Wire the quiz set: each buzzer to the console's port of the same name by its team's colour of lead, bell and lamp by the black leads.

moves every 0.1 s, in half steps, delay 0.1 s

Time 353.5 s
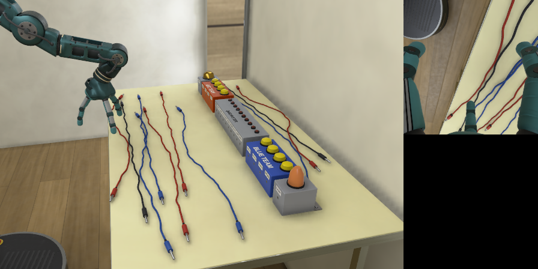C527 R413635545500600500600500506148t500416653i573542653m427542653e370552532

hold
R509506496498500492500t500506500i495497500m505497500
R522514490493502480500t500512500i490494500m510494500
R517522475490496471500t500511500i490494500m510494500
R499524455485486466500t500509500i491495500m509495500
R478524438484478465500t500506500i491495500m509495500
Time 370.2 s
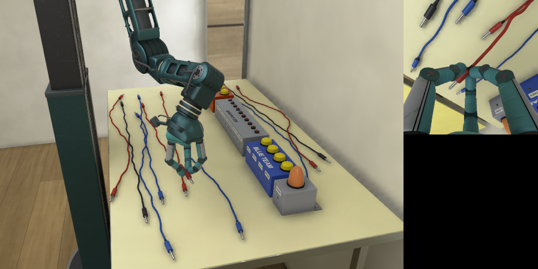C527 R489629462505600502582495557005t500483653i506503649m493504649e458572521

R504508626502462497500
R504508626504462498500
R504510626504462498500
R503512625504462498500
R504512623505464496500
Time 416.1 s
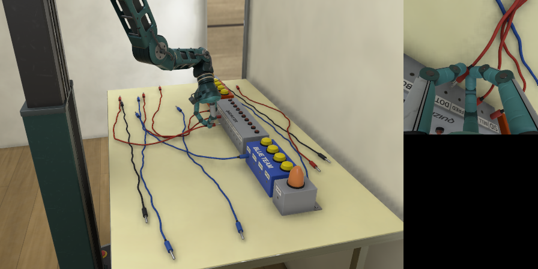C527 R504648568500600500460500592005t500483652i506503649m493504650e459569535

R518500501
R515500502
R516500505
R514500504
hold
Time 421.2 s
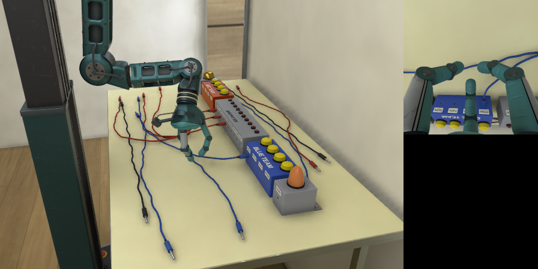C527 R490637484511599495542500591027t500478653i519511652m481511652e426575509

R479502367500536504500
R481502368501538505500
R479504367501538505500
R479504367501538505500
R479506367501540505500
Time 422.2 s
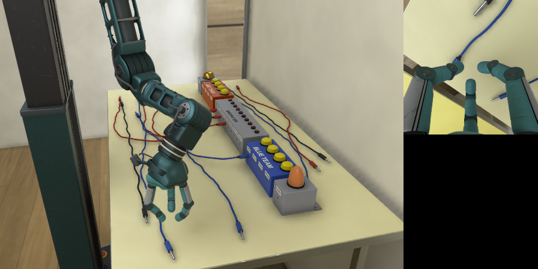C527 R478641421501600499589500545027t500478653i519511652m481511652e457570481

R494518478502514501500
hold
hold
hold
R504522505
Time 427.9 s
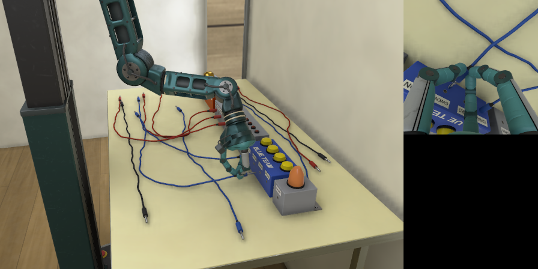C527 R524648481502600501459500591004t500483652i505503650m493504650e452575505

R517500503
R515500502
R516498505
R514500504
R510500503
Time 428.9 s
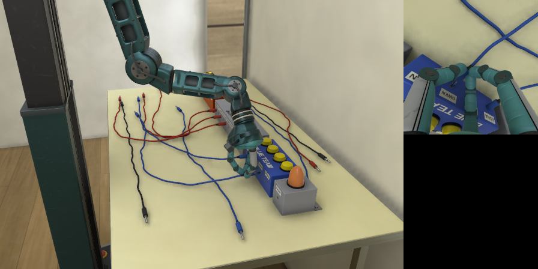C527 R529648482501600500458500591004t500483652i505503650m493504650e457574505

hold
R504500500503500488500
R510500503507500476500
R512500503508500470500
R517496503507500469500t500523487i477487481m522487481
R523494504506500471500t500526485i474485477m525485478
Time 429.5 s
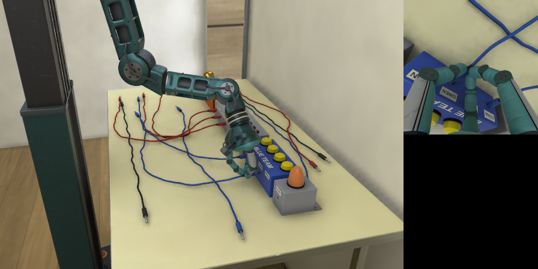C527 R529648482515599504459503591004t500483652i505503650m493504650e449575506

R531492507506500474500t500528483i471484473m528484474
R534494506505500480500t500529481i470483471m529483472
R536492505502500485500t500529482
R545488506i470483472m529483473
R551488507
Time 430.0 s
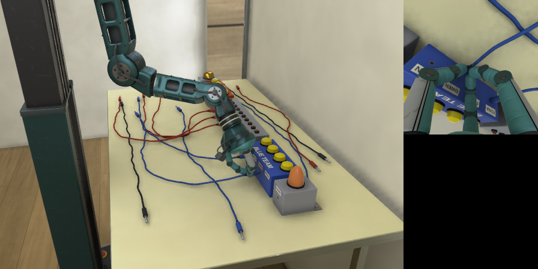C527 R531648483529596507460506591003t500484652i505503650m494504650e446576506

R550490506501498494500
R532498505499500502500t500521487i469482472m523487479
R529502506500500500500t500516491i472484477m517490485
R525504505501498498500t500512494i476486482m513492490
R519506504502498497500t500508496i481489486m509495493
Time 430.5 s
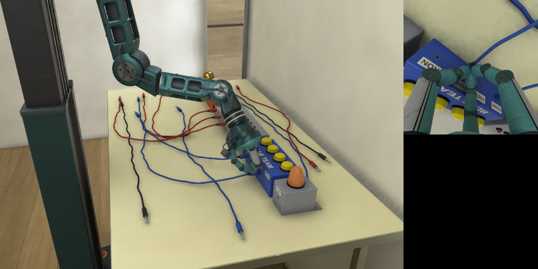C527 R534646483527596506460506591000t500490649i509505652m498501647e449575506

R512508503t500504498i486492490m504498497
R503510502t500500501i491495494m499500500
R497510501t500499502i493496497m497502502
R497510501t500499501
hold
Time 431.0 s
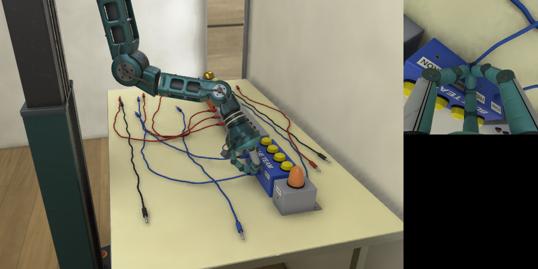C527 R534646483529595506459506591001t500489650i508505652m495503649e447575506

hold
R500504500t500499500i496498497m499500500
R500500500500500500500t500496501i502501499m495503501
R498500499t500492502i509505500m490506502
R497498498t500491502i511506501m489507502
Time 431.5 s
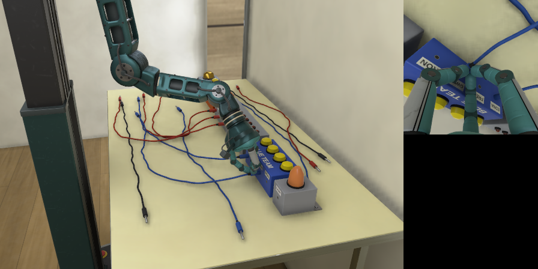C527 R534646483529595506459506591005t500486650i508505651m492505650e447576506

R492494498t500493502m491505503
R490488497500502500500m492505502
R490486494502514501500m494504502
R487484490504528500500m498501500
R488484486506542501500m501500500
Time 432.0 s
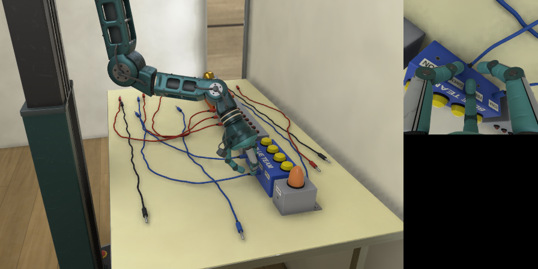C527 R532644482530595505465505594028t500478653i519511652m480512653e445576506

R488484481506552501500
R490486478506560501500
R493490477506564501500
R495494476506566501500
R498496476506566501500
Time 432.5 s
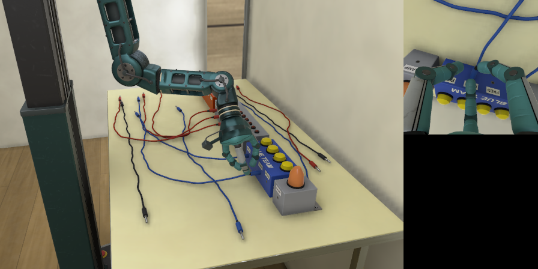C527 R529641477530595497509500600027t500478653i519511652m481511653e449575506

R498498476505566503500
R499498474505566503500
R501500475506566501500
R501500475506566501500
R501500475506566501500
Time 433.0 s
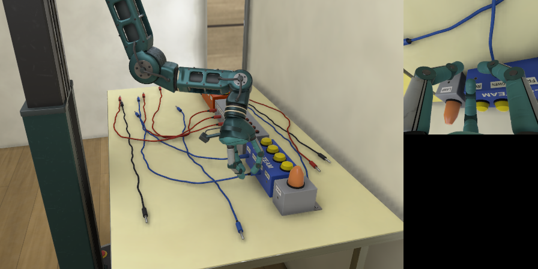C527 R528640470524596486564495577027t500478653i519511652m481511653e462573503

R500500472507566500500
R500500472505566499500
R499500474505566499500
R499500474505564499500
R500502472505564499500
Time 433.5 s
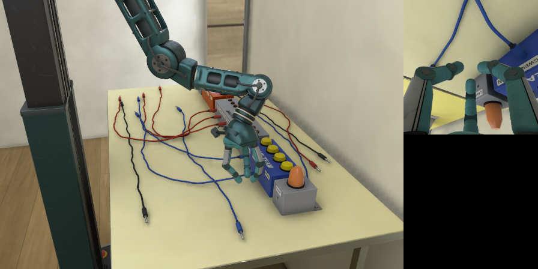C527 R528640463513597479597492521027t500478653i519511652m481511653e478566495

R500500472507566497500
R500500472505566496500
R497500473505566496500
R497500473505566496500
R496498472505566496500
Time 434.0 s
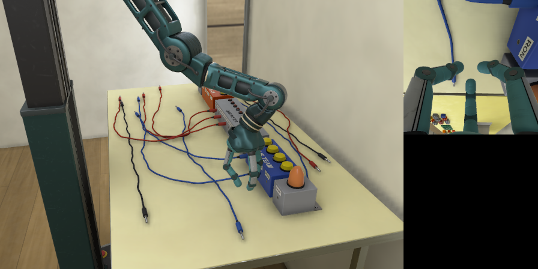C527 R527641456503598479592489462027t500478653i519511652m481511653e486558485

R496498472503566495500
R495500474503566495500
R496500475503566495500
R496498475503564495500
R494498475503564495500
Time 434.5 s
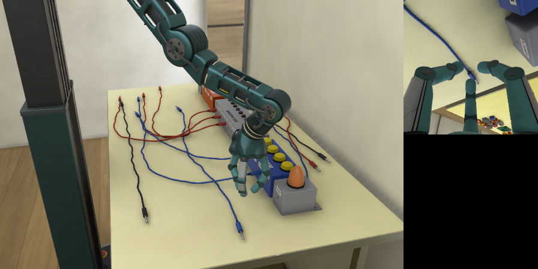C527 R526640449495598483553488416027t500478653i519511652m481511653e488552475

R493500477501566494500
R493500477501566494500
R493500477500566496500
R493498477500566496500
R492498479500566493500
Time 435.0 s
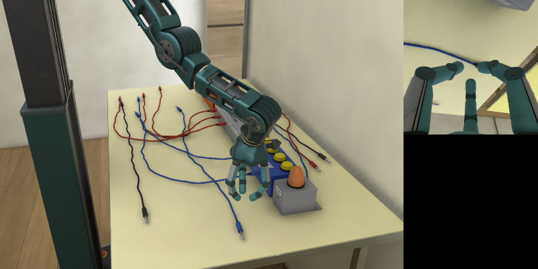C527 R524640443491599488496488401027t500478653i519511652m481511653e482554470

R491500480500564493500
R491500480499564495500
R491500480500566496500
R491502483501566494500
R491504483500566493500
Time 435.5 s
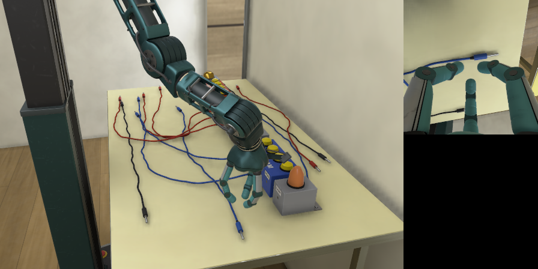C527 R522640438491599493446489417027t500478653i519511652m481511653e474560472

R491506483500566493500
R490506485500564493500
R492508490501560491500
R492512493501556491500
R493516496501546491500
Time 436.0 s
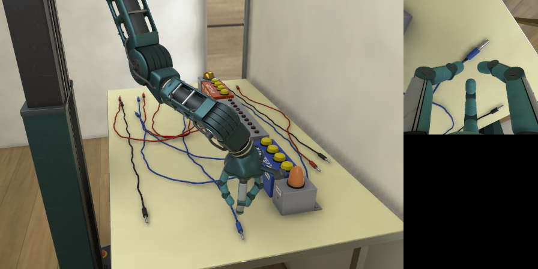C527 R520642434496600499406496466027t500478653i519511652m481511653e464567478

R495514497500534493500
R498508499500520496500
hold
hold
hold
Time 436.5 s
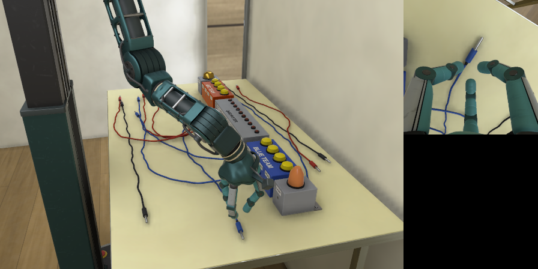C527 R519644434500600500401500487027t500478653i519511652m481511653e461568480

R500526500
R498548499498500499500
R497550501
R500538500
R500526500
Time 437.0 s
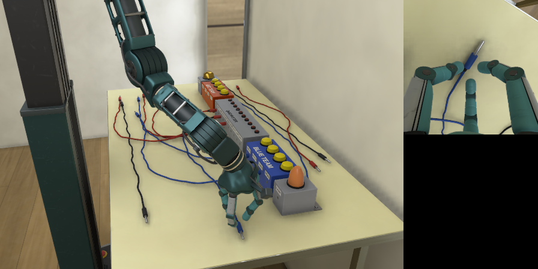C527 R519652434500600500401500487027t500478653i519511652m481511653e463567478

R500516500
R500508500
R500502500
hold
hold
Rt500506500i496498500m505497500
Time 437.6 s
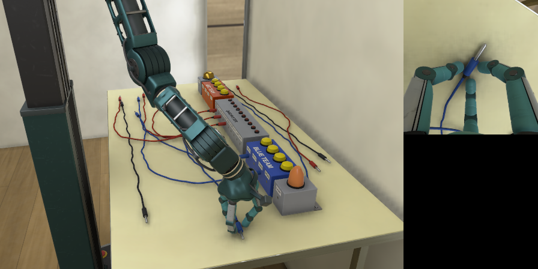C527 R519656433500600500401500487027t500478653i519511652m481511653e465566476

hold
Rt500506500i496498500
Ri496498500m505497500
Rt500500499i500500499m505497500
Rm505497500
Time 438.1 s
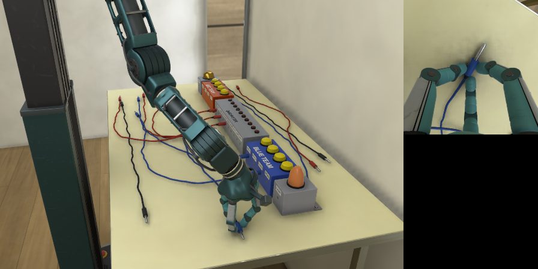C527 R519655434500600500401500487017t500483653i516509653m487507653e465566476

Rt500508497i491495496m508496496
Rt500520491i477487487m520488485
Rt500529483i467481475m531482472
Rt500531480i467481472m532481470
Rt500529482i472484477m528484475
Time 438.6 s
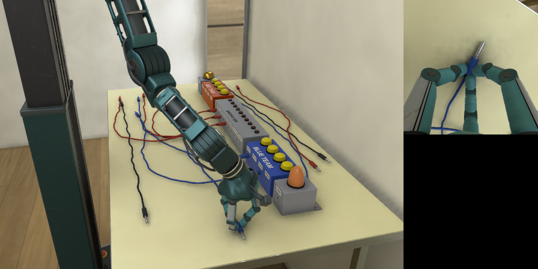C527 R519656433500600500401500487005t500484653i508505650m494504649e465566476

Rt500524487i480488485m520489485
hold
hold
R502484501500496500500
R502464501499490502500
R501440505499482502500
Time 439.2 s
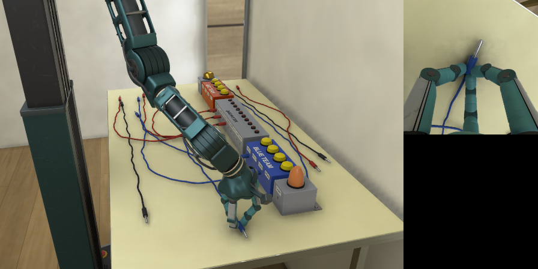C527 R519652433500600499401500484005t500483653i508505650m494504649e464567477

R499426513499472502500
R497422524498458503500t500526485i478488483m521488483
R496428535497448505500t500528483i475486480m524486479
R498446543497440505500t500531481i473484476m527484476
R498466550497438505500t500532479i471483474m528484474
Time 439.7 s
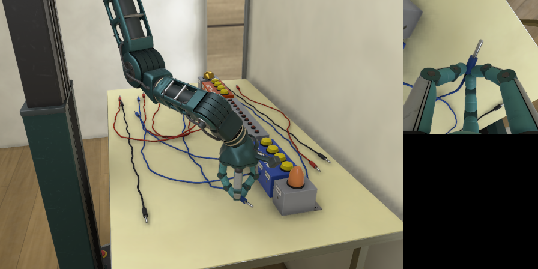C527 R519634440498600496415496447005t500484653i508505650m494504649e461569482

R502484552497436505500
R502496555495436504500m528484474
R504506556496436502500
R506516557496436502500
R509528554495438501500
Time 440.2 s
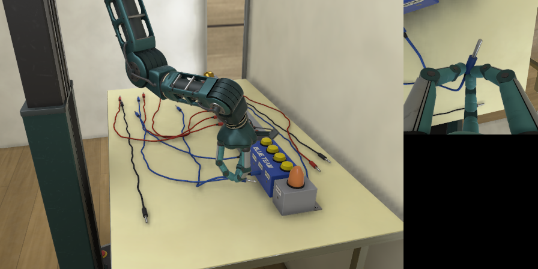C527 R520633454499600490458491410004t500483653i507504649m494503649e462570487

R515536553495438501500
R522544546496444500500t500531482i475485478m525485478
R528548535497452501500t500526485i479488483m521488483
R527548525498466499500t500529483i476486480m524486480
R526538515498478499500t500532480i474485476m526485476
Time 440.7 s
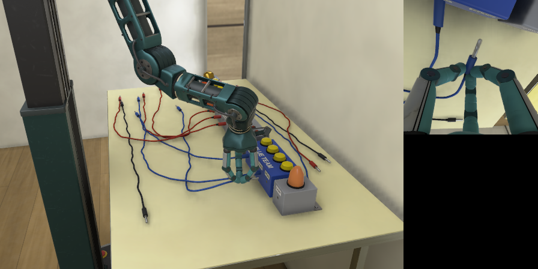C527 R525645465504599487503487401005t500483653i507504649m495503649e469568488

R515522506498488499500t500533479i472484474m528484474
hold
Rt500528484i477487481m522487481
Rt500525486i481489485m519489485
R500500500
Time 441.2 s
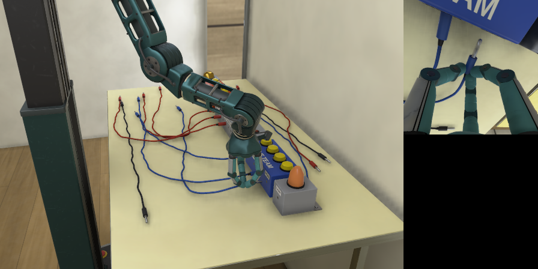C527 R527648466505599486508486401005t500483653i507504650m495503649e472567488

R506502501501504503500
R515502502501508505500
R517500503
R514498504
R514500504
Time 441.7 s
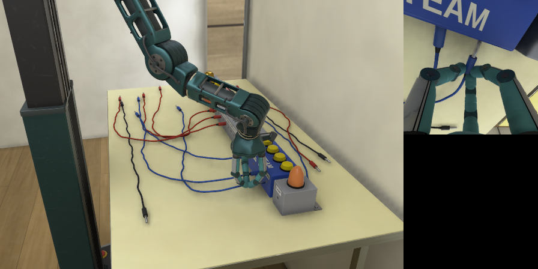C527 R530648466503599487505487401005t500483653i507504650m495503649e475565487

R514500504
R510498503
R503500502
hold
hold
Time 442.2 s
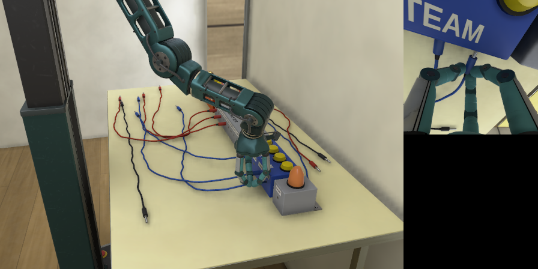C527 R532648467503599487505487401005t500483653i507504650m494503649e478564486

R504500500503498488500
R509500501505496475500
R511500502507496469500
R515498502508496467500t500528484i478487481m522487481
R522496502507496469500t500531482i475485478m525485478
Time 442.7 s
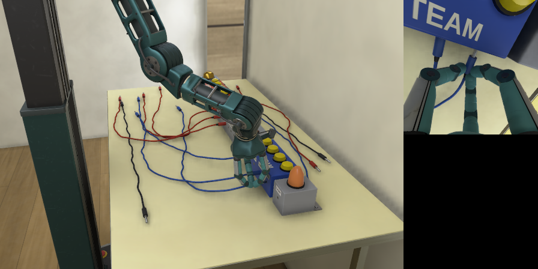C527 R533648467521597492505490401005t500483653i507504650m495503649e470567487

R531492502505496473500t500533479i472484474m528484475
R540490503503496479500m527484475
R538492502502496485500
R545488503
R551488505
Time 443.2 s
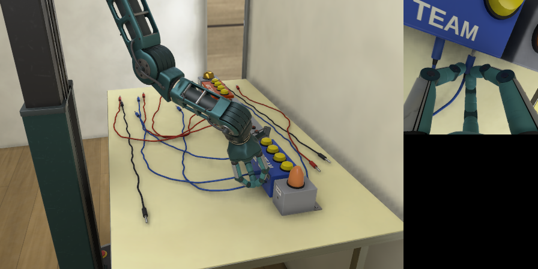C527 R535648467532595495506493400005t500483653i507504649m494503649e468568487

R551492505499500495500
R539494505497500501500
R533496503498500499500
R530498504
R526500504
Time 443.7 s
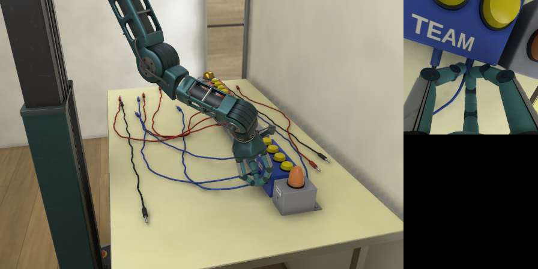C527 R537647468529595494506492400004t500483653i507504649m494503649e471567487

R519502504
R510504503
R505504503
R503504502
R505504503500500500500
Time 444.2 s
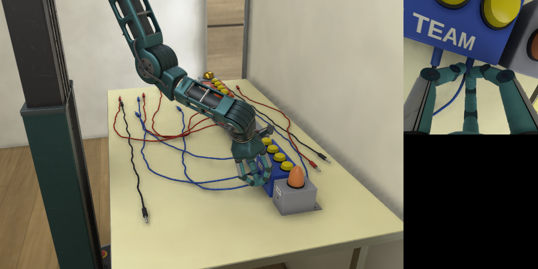C527 R537647468532595494506492401004t500483653i507504649m494503649e469568488

hold
hold
R502502501t500526485i478487482m522487482
R498500499t500509496i492495495m508495495
R496500500t500499500i501500500m499500500
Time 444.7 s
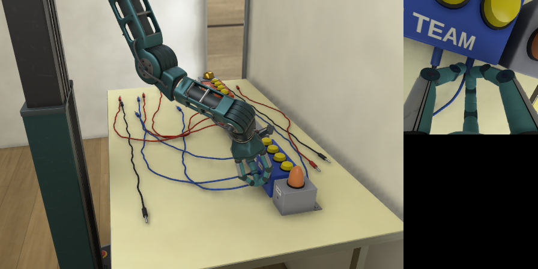C527 R537647468531595494506492401005t500482653i507504649m495503649e468568488

R494500499t500499500i501501500m499501500
R489496498t500499500i502501500m498501500
R486490496t500499499i502501499m497502500
R480480495493492500500t500495499i506503500m493504501
R471474494483484501500t500497499i507504502m491505502
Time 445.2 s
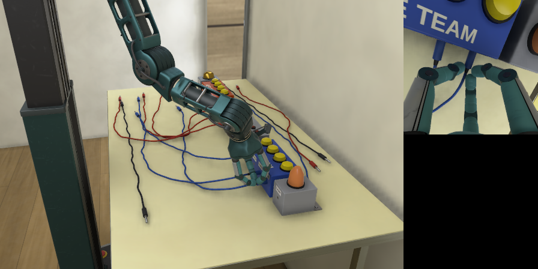C527 R535646467531595494506491401010t500480653i509505649m492505649e466569488

R452472490474472501500t500499500i507504503m492505503
R434474486471462501500i505503502m494503502
R413482478471454501500t500501500i504502501
R402490472473448503500m498501501
R396498468476444505500
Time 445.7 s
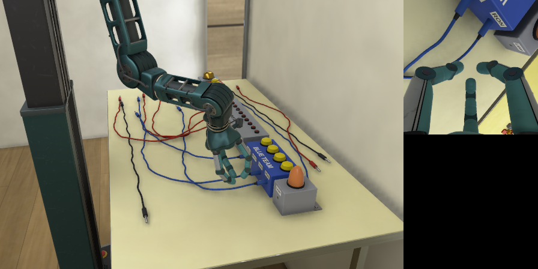C527 R516640462536592482541468415025t500478653i518510652m483510652e450575498

R394502467481442505500
R395504470483440506500
R396504471486440508500m499500500
R400502473488442512500
R402500472490442513500
